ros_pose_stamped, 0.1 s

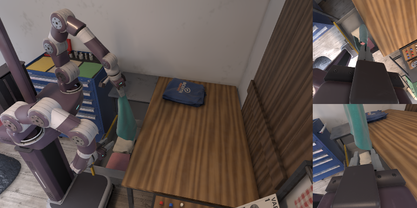R 336 6 951, 29 93 -24, 95 -30 -1, 35. L 378 178 1183, 16 14 -98, 73 -68 2, 3. Base. Camera 720 -683 1865, -12 76 -64, 98 19 3
right_pose: {position: {x: 0.3361, y: 0.0062, z: 0.9508}, orientation: {x: -0.637, y: -0.462, z: -0.496, w: 0.367}}
right_gripper: {position: 0.0352}
left_pose: {position: {x: 0.3778, y: 0.1782, z: 1.1830}, orientation: {x: -0.912, y: -0.396, z: -0.103, w: 0.034}}
left_gripper: {position: 0.0028}
base: {forward: 0.0000, left: 0.0000, turn_left: 0.000}

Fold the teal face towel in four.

right_pose: {position: {x: 0.3351, y: 0.0072, z: 0.9500}, orientation: {x: -0.643, y: -0.453, z: -0.501, w: 0.360}}
left_pose: {position: {x: 0.3793, y: 0.1780, z: 1.1833}, orientation: {x: -0.880, y: -0.463, z: -0.099, w: 0.035}}
left_gripper: {position: 0.0018}
